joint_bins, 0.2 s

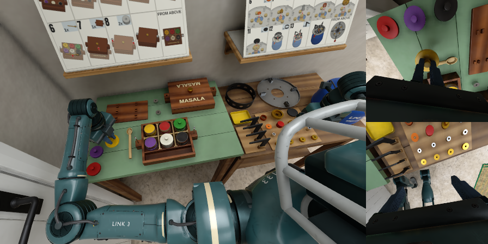R joints 108 57 -81 128 -67 102 -105, 320 -201 154, 0 0 -100, 0 -100 0, 110. L joints 95 91 -83 90 90 -102 -114, 358 562 90, 1 -1 -100, 92 -40 1, 15. Torso joints 235. Base. Camera 33 263 686, 54 -1 -84, -6 -100 -3

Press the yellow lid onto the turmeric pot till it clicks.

128 128 128 128 128 128 128 255 133 115 137 132 131 114 145 18 128 128 128 128
